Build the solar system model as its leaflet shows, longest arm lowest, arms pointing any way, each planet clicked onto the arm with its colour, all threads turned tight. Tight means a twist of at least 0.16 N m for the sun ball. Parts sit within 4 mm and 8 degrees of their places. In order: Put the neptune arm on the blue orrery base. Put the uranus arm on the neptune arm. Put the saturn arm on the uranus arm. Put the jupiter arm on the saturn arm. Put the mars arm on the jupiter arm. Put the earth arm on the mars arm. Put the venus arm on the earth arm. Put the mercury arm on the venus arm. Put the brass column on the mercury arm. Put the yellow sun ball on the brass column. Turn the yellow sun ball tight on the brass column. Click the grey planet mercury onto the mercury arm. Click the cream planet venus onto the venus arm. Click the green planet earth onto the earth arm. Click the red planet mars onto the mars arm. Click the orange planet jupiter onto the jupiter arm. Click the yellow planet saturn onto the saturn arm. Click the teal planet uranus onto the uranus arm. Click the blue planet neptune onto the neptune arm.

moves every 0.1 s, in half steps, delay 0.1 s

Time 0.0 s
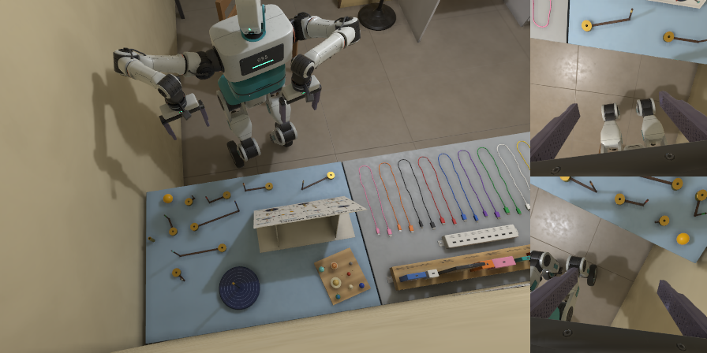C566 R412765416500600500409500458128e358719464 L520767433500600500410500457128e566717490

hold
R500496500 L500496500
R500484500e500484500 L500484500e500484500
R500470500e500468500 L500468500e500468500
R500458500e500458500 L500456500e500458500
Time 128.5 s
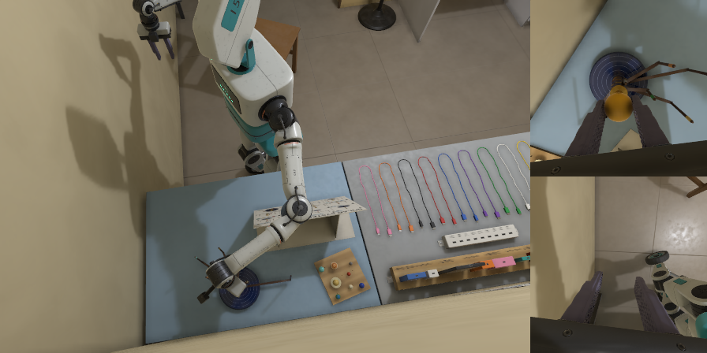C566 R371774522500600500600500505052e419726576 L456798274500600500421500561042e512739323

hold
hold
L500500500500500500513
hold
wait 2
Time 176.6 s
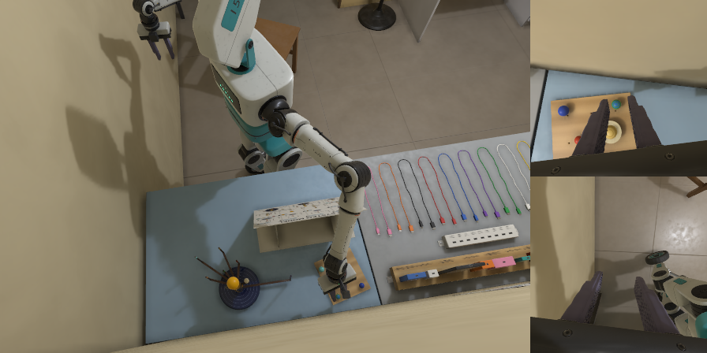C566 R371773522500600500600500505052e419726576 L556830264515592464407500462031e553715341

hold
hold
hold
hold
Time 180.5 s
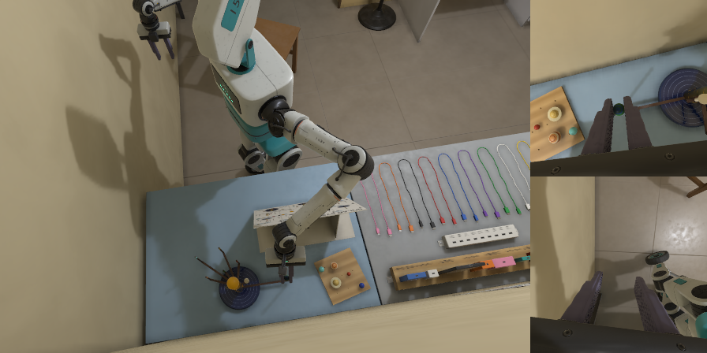C566 R371773522500600500600500505052e419726576 L498796278502592461400501497018e553705344

L383474529501516502500
L381474529500516500500
L382474530500514500500
L383474529498514501500
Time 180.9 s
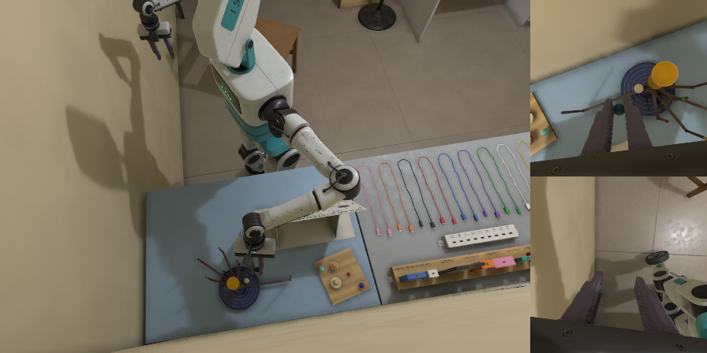C566 R371774522500600500600500505052e419726576 L471790285497592461400500509018e545723333

L386476525498514501500e407650458
L390494518500516500500e391624470
L398514508500516500500e401580483
L436538493498514501500
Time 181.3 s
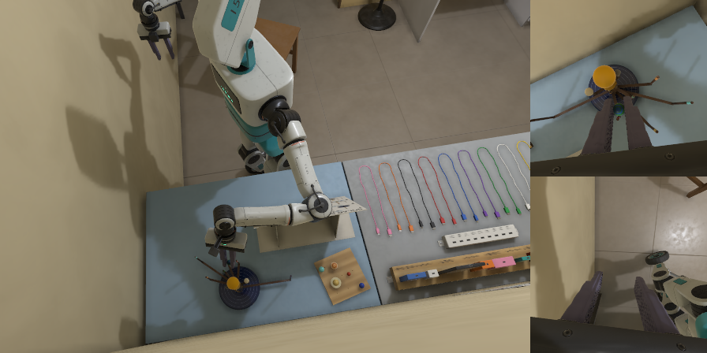C566 R371774522500600500600500505052e419726576 L448789289492592463402500520018e523749327

L475548483498510501500
L496534486498506501500
hold
hold
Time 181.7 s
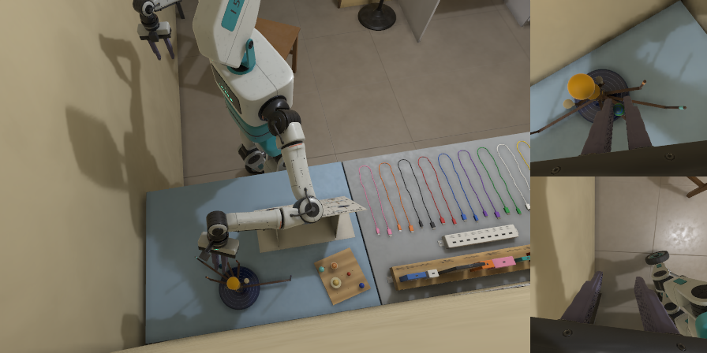C566 R371773522500600500600500505052e419726576 L444796286490592462403500525018e522751327

hold
L500518493
L500534488
L499536491
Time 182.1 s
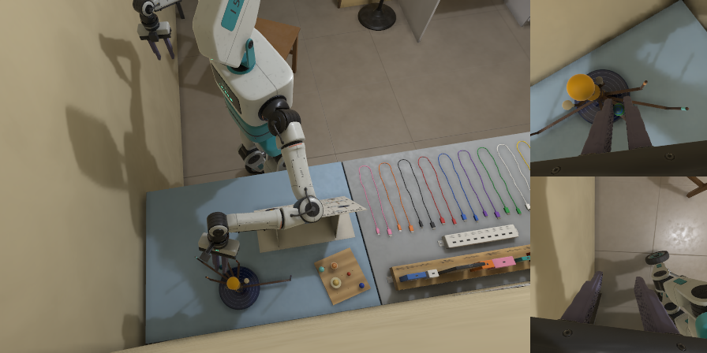C566 R371774522500600500600500505052e419726576 L444799285490592462403500525018e523752327

L500528496
L500522500
L498518501
L498516504497500495500
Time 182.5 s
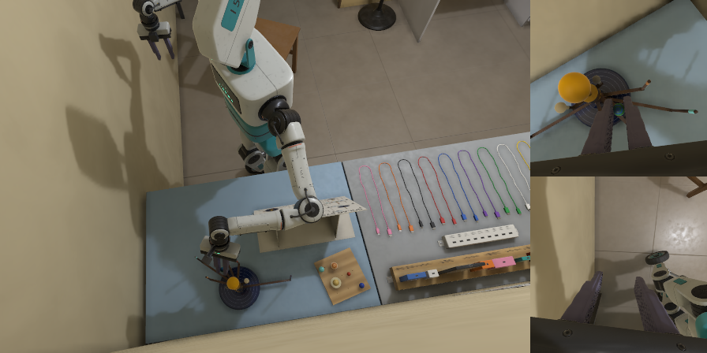C566 R371773522500600500600500505052e419726576 L444805285490592462403500525018e523753328

L496514505492500491500
L498512504
hold
hold
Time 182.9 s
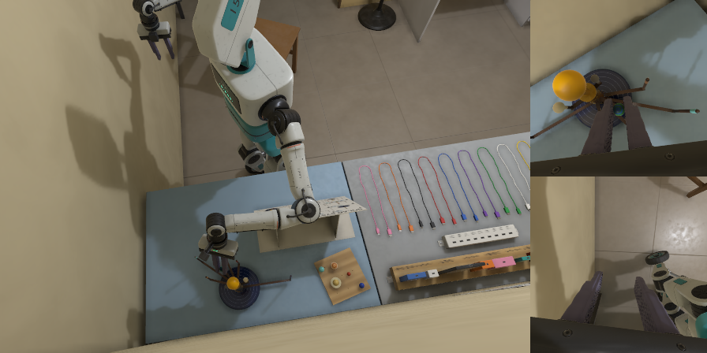C566 R371774522500600500600500505052e419726576 L443806286493590458403504525018e521755328

hold
L501518502501500497500
L501524502
L501524502501500497500
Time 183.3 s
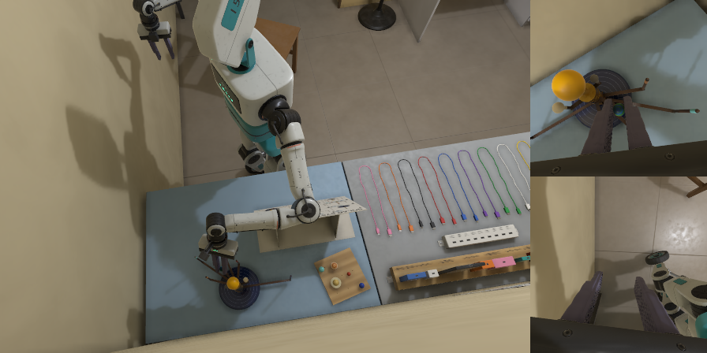C566 R371774523500600500600500505052e419726576 L443806286494590457403505525018e521755328

hold
L503512501504500500500
L503502498506500501500
L507498496508500505500
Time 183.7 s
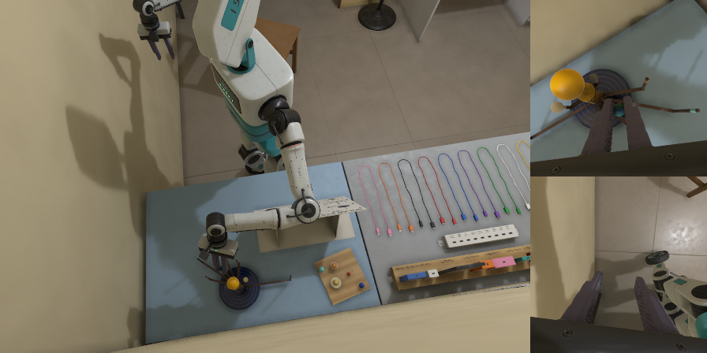C566 R371774522500600500600500505052e419726576 L443806286493591458403504525017e521755328

L507494493509500506500
L506492494
L503490498503500501500
hold
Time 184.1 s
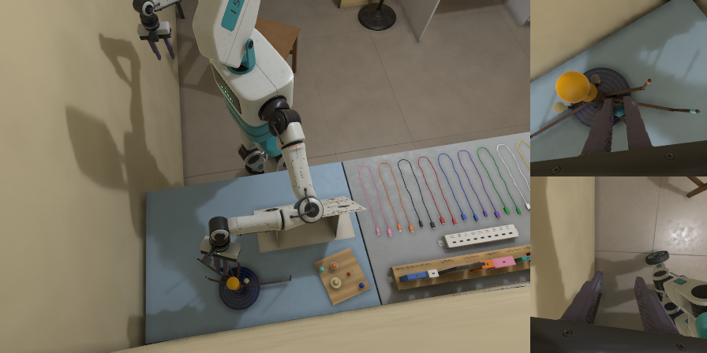C566 R371773522500600500600500505052e419726576 L444805285490592462403500525017e523753328

L500496500
hold
hold
L500498500
L498494501
